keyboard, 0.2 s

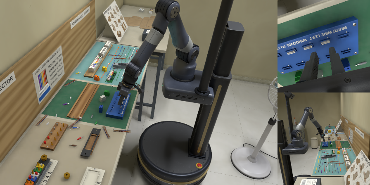R -38 861 1089, -27 96 3, -18 -2 -98, 24. Base. Camera 922, 4 59 81, 100 -8 0

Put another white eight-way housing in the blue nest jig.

> a5 r32 w32 k1 j1
